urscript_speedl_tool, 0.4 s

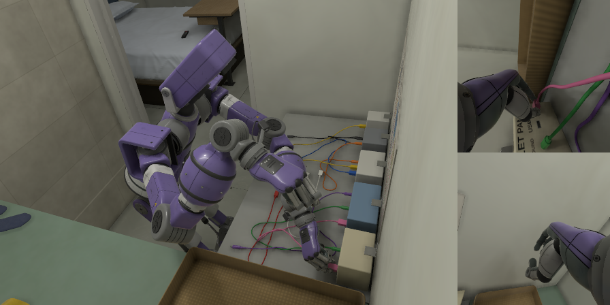R 82 567 505, 40 89 -23, 54 -43 -72, 10, tips 17 29 107, 18 65 108, 7 43 74, -10 41 66. L 164 959 607, 66 67 -34, 40 7 92, 6, tips 13 -32 124, 16 -59 125, 7 -45 63, -11 -43 56. Base. Camera 1015, -9 62 78, 99 15 0

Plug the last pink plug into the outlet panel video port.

speedl(in_tool([0.000, 0.000, 0.000, 0.00, 0.00, 0.00]), a=5) # right
rq_move(228) # right
set_thumb([0.000, 0.000, 0.000]) # right
set_index([0.000, 0.000, 0.000]) # right
set_middle([0.000, 0.000, 0.000]) # right
set_ring([0.000, 0.000, 0.000]) # right
speedl(in_tool([-0.006, 0.003, 0.008, 0.00, 0.00, 0.00]), a=5) # left
rq_move(255) # left
set_thumb([0.000, 0.000, 0.000]) # left
set_index([0.000, 0.000, 0.000]) # left
set_middle([0.000, 0.000, 0.000]) # left
set_ring([0.000, 0.000, 0.000]) # left
set_base([0.000, 0.000, 0.000])
